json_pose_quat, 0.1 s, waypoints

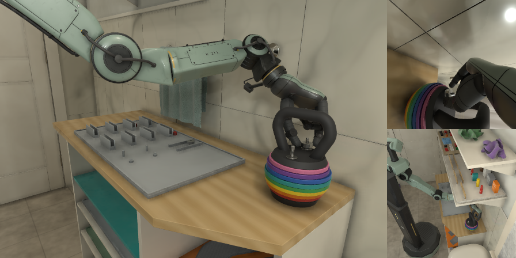R 317 -710 134, -51 -10 -86, 20 -98 0, 16, tips 20 31 149, 20 81 150, 8 52 90, -13 48 80. Base. Camera -331 -515 345, 95 13 -29, 14 -99 1
{"arm": {"position": [0.317, -0.710, 0.134], "rotation": [0.027, 0.958, 0.096, -0.268], "gripper": 0.016, "thumb": [0.020, 0.031, 0.149], "index": [0.020, 0.081, 0.150], "middle": [0.008, 0.052, 0.090], "ring": [-0.013, 0.048, 0.080]}, "base": [0.000, 0.000, 0.000]}

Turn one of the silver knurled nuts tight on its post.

{"arm": {"position": [0.313, -0.708, 0.134], "rotation": [0.031, 0.955, 0.109, -0.273], "thumb": [0.019, 0.031, 0.149], "index": [0.020, 0.080, 0.150], "middle": [0.007, 0.052, 0.090]}}
